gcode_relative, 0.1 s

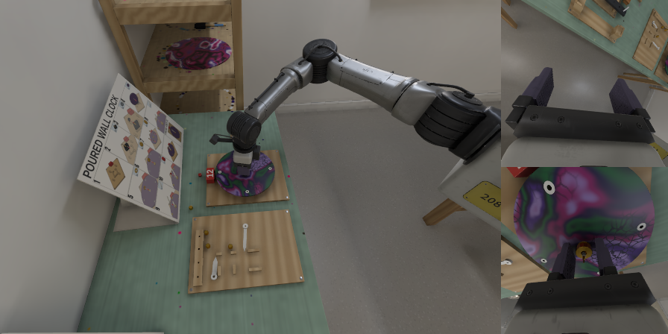R 358 -590 46, 0 0 -100, -75 -66 0, 36. L 466 191 274, 43 -39 -81, -35 -90 25, 94. Base. Camera 659 -209 659, -40 -47 -79, -76 64 1

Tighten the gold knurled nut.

T1 G91 G1 X0.0 Y0.0 Z0.0 A0.0 B0.0 C12.6 S35.6
